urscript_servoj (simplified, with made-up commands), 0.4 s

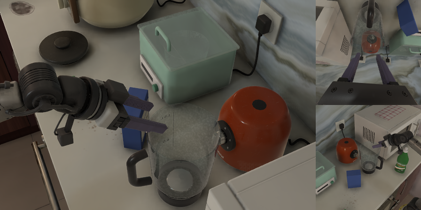R joints 13 -16 2 92 4 54 -5, 379 -75 304, 74 -12 -67, 16 99 0, 49. Camera 127 -468 867, 37 55 -75, 83 -56 0
servoj([0.2274, -0.2851, 0.0352, 1.6141, 0.0619, 0.9387, -0.0821])
rq_move(98)

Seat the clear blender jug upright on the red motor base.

servoj([0.2412, -0.4199, 0.0797, 1.8045, 0.0528, 0.9588, -0.0779])
rq_move(0)
